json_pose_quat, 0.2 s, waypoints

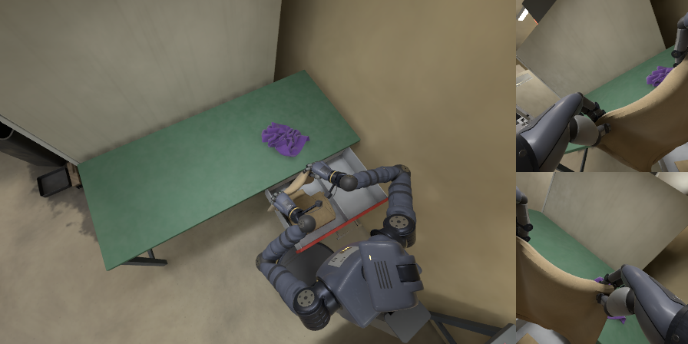R 492 -163 1087, 34 14 -93, 93 10 36, 0, tips 17 50 121, 24 63 128, 4 52 124, -13 49 122, -28 52 109. L 471 32 1088, 36 -4 -93, -93 -10 -36, 1, tips 21 -43 123, 22 -61 127, 4 -56 125, -13 -50 121, -27 -52 109. Base. Camera 286 313 2183, 30 -23 -92, -58 -81 1
{"right": {"position": [0.492, -0.163, 1.087], "rotation": [0.084, 0.648, 0.737, 0.169], "gripper": 0.000, "thumb": [0.017, 0.050, 0.121], "index": [0.024, 0.063, 0.128], "middle": [0.004, 0.052, 0.124], "ring": [-0.013, 0.049, 0.122], "little": [-0.028, 0.052, 0.109]}, "left": {"position": [0.471, 0.032, 1.088], "rotation": [0.109, -0.726, 0.662, -0.150], "gripper": 0.001, "thumb": [0.021, -0.043, 0.123], "index": [0.022, -0.061, 0.127], "middle": [0.004, -0.056, 0.125], "ring": [-0.013, -0.050, 0.121], "little": [-0.027, -0.052, 0.109]}, "base": [0.000, 0.000, 0.000]}

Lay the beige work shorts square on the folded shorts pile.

{"right": {"position": [0.491, -0.163, 1.088], "rotation": [0.085, 0.649, 0.737, 0.169], "thumb": [0.021, 0.079, 0.101], "index": [0.019, 0.031, 0.113], "middle": [0.005, 0.044, 0.120]}, "left": {"position": [0.471, 0.033, 1.088], "rotation": [0.109, -0.726, 0.662, -0.151], "gripper": 0.000, "thumb": [0.022, -0.081, 0.100], "index": [0.019, -0.032, 0.113], "middle": [0.005, -0.044, 0.119]}, "base": [-0.003, 0.000, -0.088]}
